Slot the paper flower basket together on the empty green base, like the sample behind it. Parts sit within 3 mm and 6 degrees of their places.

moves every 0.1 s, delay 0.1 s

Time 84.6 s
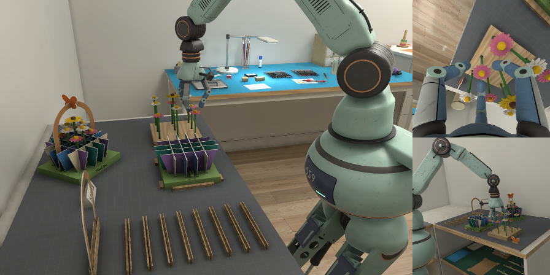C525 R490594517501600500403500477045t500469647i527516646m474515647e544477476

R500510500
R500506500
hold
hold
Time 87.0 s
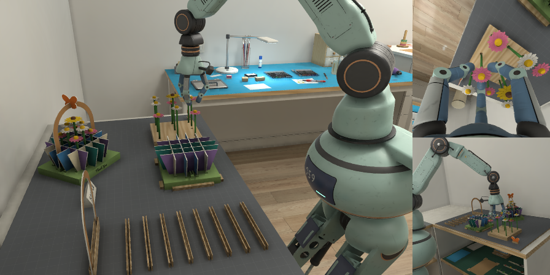C525 R490586517500600500403500477029t500477646i519511647m480511647e547474474

R499461489
R498470474
R497478460
R497487450
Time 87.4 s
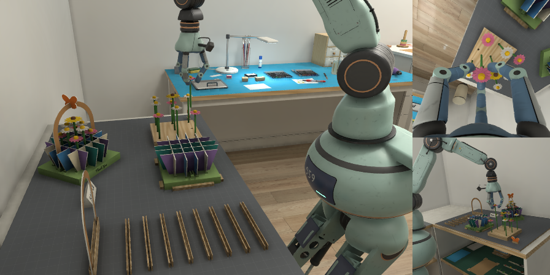C525 R489569511500600500403500476029t500477646i519511647m480511647e554467468

R496493446500500500500
R496498445
R496501446
R496504445
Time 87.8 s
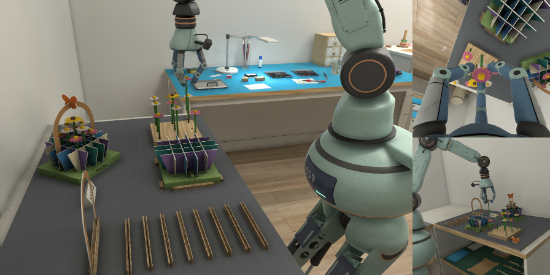C525 R487565488500600501403500477029t500477646i519511647m480511647e559463458

R496506446
R496507447
R497509447
R497511452
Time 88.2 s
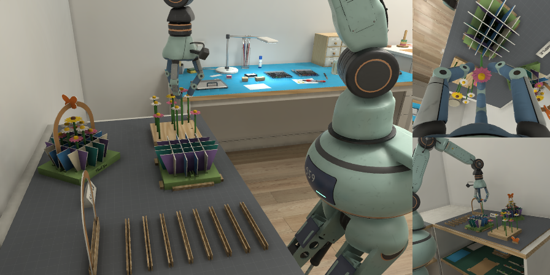C525 R485567464500600501403501477029t500477646i519511647m480511647e560463451

R497512457
R498511470
R498510482
R499506492
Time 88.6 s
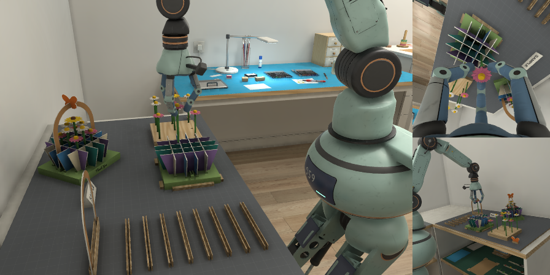C525 R484572445501600501403501477029t500477646i519511647m480511647e557464446

hold
hold
hold
hold
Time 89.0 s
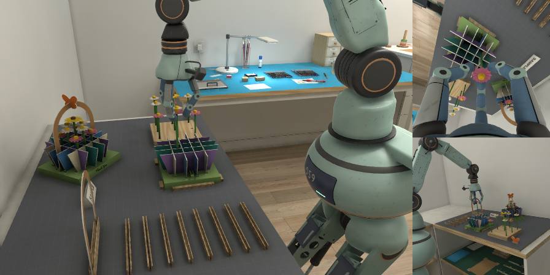C525 R483574443500600501403501477029t500477646i519511647m480511647e556465445

hold
hold
R502510501500500501500
R503521501
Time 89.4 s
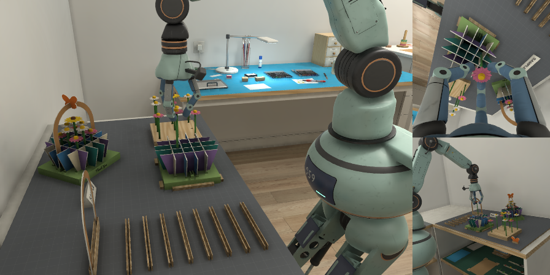C525 R483574443500600500403500477029t500477646i519511647m480511647e556465445

R502529501
R500532500
R499527500
R500520500
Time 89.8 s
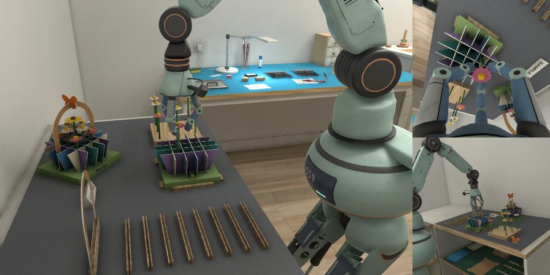C525 R484585444500600500403500477029t500477646i519511647m480511647e551467445

R501514500
R500510499499500501500
R499509498
R499509498499500501500
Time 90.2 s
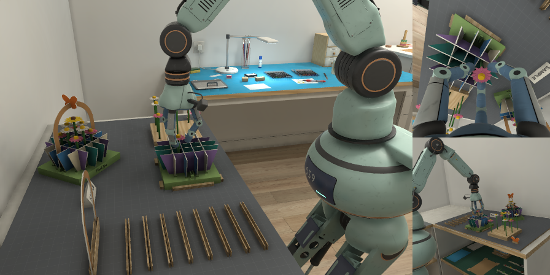C525 R484592444499600500403499477029t500477646i519511647m480511647e548470445

R499509498
R499508500
R500505500
hold
